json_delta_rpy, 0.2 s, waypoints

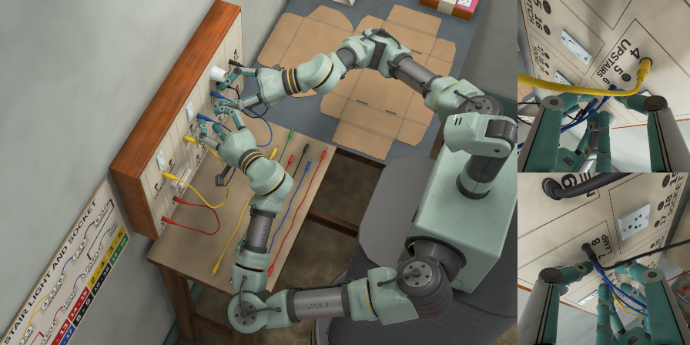R 619 -65 350, 84 42 -33, -54 66 -52, 36, tips 0 -26 147, 23 13 147, -22 13 147. L 617 11 350, 85 -49 -19, 53 79 32, 35, tips 0 25 147, 22 -13 146, -22 -13 146. Base. Camera 155 766 1660, 20 -45 -87, -91 -41 0

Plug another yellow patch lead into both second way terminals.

{"right": {"position": {"x": -1.0, "y": -2.1, "z": 1.0}, "thumb": {"thumb_x": 0.0, "thumb_y": 0.4, "thumb_z": 0.0}, "index": {"index_x": -0.3, "index_y": -0.3, "index_z": 0.0}, "middle": {"middle_x": 0.2, "middle_y": 0.0, "middle_z": 0.0}}, "left": {"position": {"x": -1.0, "y": 1.6, "z": 0.0}, "thumb": {"thumb_x": 0.0, "thumb_y": 0.1, "thumb_z": 0.0}, "index": {"index_x": -0.3, "index_y": 0.4, "index_z": 0.5}, "middle": {"middle_x": -0.1, "middle_y": 0.3, "middle_z": 0.1}}, "base": {"forward": 0.2, "left": 0.0, "turn_left": 0.0}}
